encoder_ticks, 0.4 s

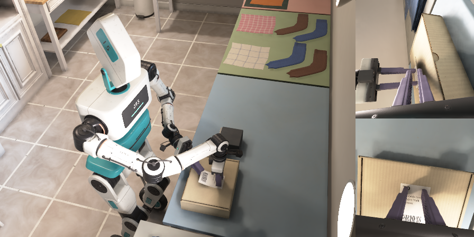R joints 78 2 -85 61 -103 87 47, 533 10 79, 2 0 -100, 19 -98 0, 34. L joints -1 31 -53 124 -38 -37 -22, 434 14 96, 85 -47 -24, -30 -5 -95, 14. Torso joints 371. Base. Camera 890 -931 1452, -36 62 -69, 89 44 -7
2934,2076,1082,2740,871,3042,2586,34,2032,2406,1451,3457,1617,1629,1802,14,371,0,0,2048

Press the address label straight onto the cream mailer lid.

2931,2076,1081,2739,870,3037,2585,34,1987,2444,1452,3502,1577,1625,1829,14,371,0,0,2048
